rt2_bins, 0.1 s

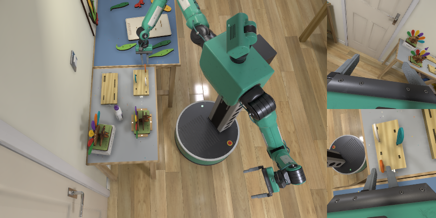R 319 -497 132, 21 39 -89, 87 -49 -1, 24. L 319 520 403, 82 -35 -45, -29 -94 19, 110. Base. Camera 776 442 1734, -22 -33 -92, -85 53 1

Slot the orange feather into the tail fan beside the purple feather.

0 129 131 122 128 128 128 198 128 128 128 128 128 128 0 128 128 128
